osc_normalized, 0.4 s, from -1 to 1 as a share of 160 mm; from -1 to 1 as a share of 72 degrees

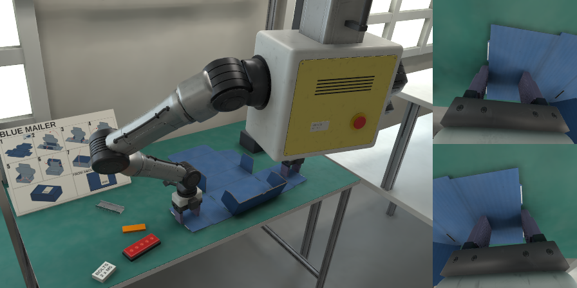R 438 -274 819, -2 5 -100, 29 -96 -5, 59. L 281 237 817, 1 -4 -100, 29 -95 5, 59. Base. Camera -767 589 1733, 80 -34 -49, -35 -93 7

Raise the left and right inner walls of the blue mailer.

[-0.007, 0.020, 0.107, 0.000, 0.000, 0.000, -0.19, 0.005, -0.019, 0.109, -0.004, -0.001, 0.003, -0.19, 0.000, 0.000, 0.000]
